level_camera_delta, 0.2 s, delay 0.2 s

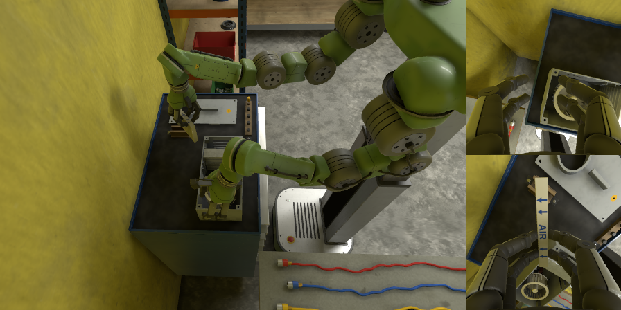R -193 743 656, -3 100 0, 81 2 59, 11, tips 18 -14 146, 18 13 145, -18 13 145, -18 -14 145. L -94 748 324, -39 92 -6, -17 -1 99, 47, tips 18 31 146, 18 -31 146, -18 -31 146, -18 32 146. Base. Camera 926, -3 83 55, 100 3 0

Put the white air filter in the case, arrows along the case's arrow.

R519487461499555501489t500508497i500487495m500487495r500513495 L500500500500500500501t500500500i500500500m500500500r500500500 B500500500
